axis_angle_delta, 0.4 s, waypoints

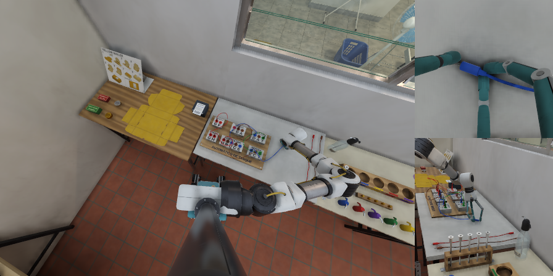R 460 -615 14, 11 -19 -97, -52 83 -22, 24, tips 0 -41 199, 6 3 200, -6 3 200. Base. Camera 33 -8 1155, 36 3 -93, 8 -100 -1

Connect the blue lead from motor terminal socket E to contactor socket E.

position: 0.4 -0.3 0.2; rotation: -0.83 -0.56 0.03 11.1; gripper: 2.3; thumb: 0.0 0.0 0.0; index: 0.0 0.0 0.0; middle: 0.1 0.0 -0.1
